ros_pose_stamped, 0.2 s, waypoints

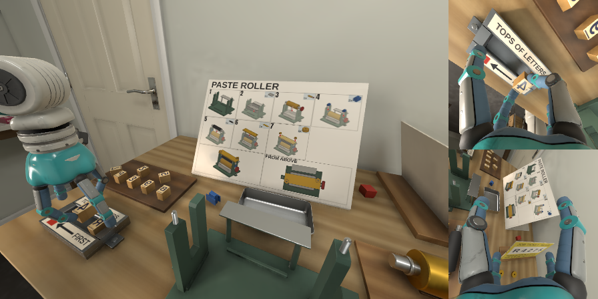R 419 -253 310, 47 75 -47, 83 -55 -5, 126, tips 0 -73 123, 72 0 123, 0 72 123, -72 0 123. L 289 358 63, -1 0 -100, 100 -8 -1, 23, tips 0 18 123, 76 0 122, 0 -19 123, -75 0 121. Camera 162 32 295, 84 31 -44, 35 -94 0
right_pose: {position: {x: 0.4186, y: -0.2532, z: 0.3100}, orientation: {x: -0.762, y: -0.394, z: -0.444, w: 0.260}}
right_gripper: {position: 0.1261}
right_thumb: {thumb_x: 0.0000, thumb_y: -0.0726, thumb_z: 0.1232}
right_index: {index_x: 0.0724, index_y: 0.0000, index_z: 0.1233}
right_middle: {middle_x: 0.0000, middle_y: 0.0724, middle_z: 0.1233}
right_ring: {ring_x: -0.0724, ring_y: 0.0000, ring_z: 0.1233}
left_pose: {position: {x: 0.2886, y: 0.3582, z: 0.0627}, orientation: {x: -0.734, y: -0.679, z: 0.004, w: 0.003}}
left_gripper: {position: 0.0235}
left_thumb: {thumb_x: 0.0000, thumb_y: 0.0179, thumb_z: 0.1228}
left_index: {index_x: 0.0763, index_y: 0.0000, index_z: 0.1216}
left_middle: {middle_x: 0.0000, middle_y: -0.0190, middle_z: 0.1230}
left_ring: {ring_x: -0.0754, ring_y: 0.0000, ring_z: 0.1215}

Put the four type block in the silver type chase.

right_pose: {position: {x: 0.4187, y: -0.2532, z: 0.3099}, orientation: {x: -0.761, y: -0.394, z: -0.444, w: 0.260}}
left_pose: {position: {x: 0.2907, y: 0.3567, z: 0.0485}, orientation: {x: -0.731, y: -0.683, z: 0.004, w: 0.003}}
left_gripper: {position: 0.0086}
left_thumb: {thumb_x: 0.0000, thumb_y: 0.0105, thumb_z: 0.1198}
left_index: {index_x: 0.0759, index_y: 0.0000, index_z: 0.1218}
left_middle: {middle_x: 0.0000, middle_y: -0.0090, middle_z: 0.1184}
left_ring: {ring_x: -0.0750, ring_y: 0.0000, ring_z: 0.1217}
